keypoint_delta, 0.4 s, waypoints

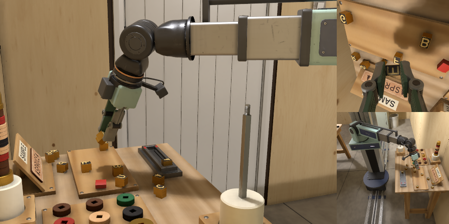R -136 249 816, -36 90 24, 44 39 -81, 21. Base. Camera 1140, 0 24 97, 100 0 0

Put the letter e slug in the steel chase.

R532488539557534441514503468 B499500500
